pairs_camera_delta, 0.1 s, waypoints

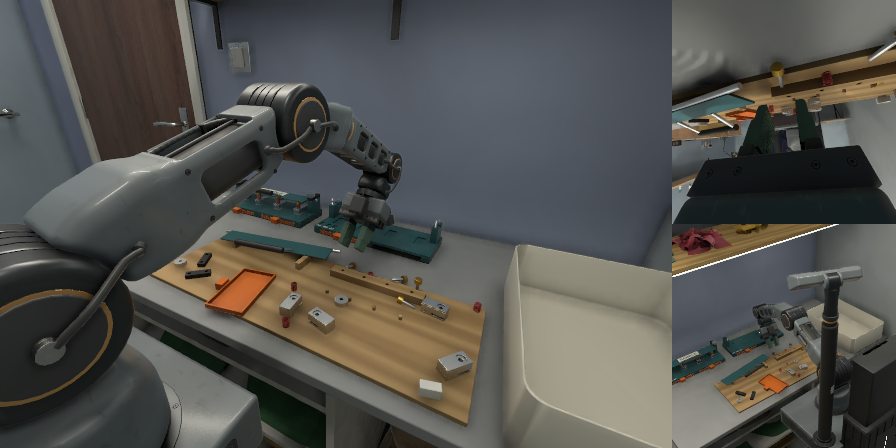R 37 41 662, -37 92 -15, 82 25 -51, 29. Base. Camera 377, 1 -91 -41

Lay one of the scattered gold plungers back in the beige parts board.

position x=+0 y=+6 z=+4 rotation rx=+0.2 ry=+0.5 rz=-0.4 | base forward=+0 left=+0 turn_left=+0.0
